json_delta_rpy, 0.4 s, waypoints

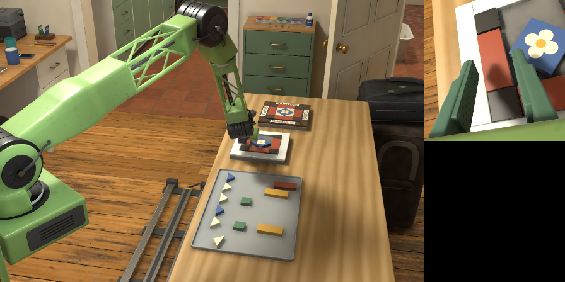R 1081 132 880, 66 42 -62, 50 -87 -6, 39. Base. Camera -309 -1047 1886, 62 61 -49, 70 -71 -1

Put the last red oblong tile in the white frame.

{"arm": {"position": {"x": -22.3, "y": -51.8, "z": 12.6}, "rotation": {"roll": -1.7, "pitch": 19.6, "yaw": -14.4}, "grip": 0.44}, "base": {"forward": 0.1, "left": 0.0, "turn_left": 0.0}}
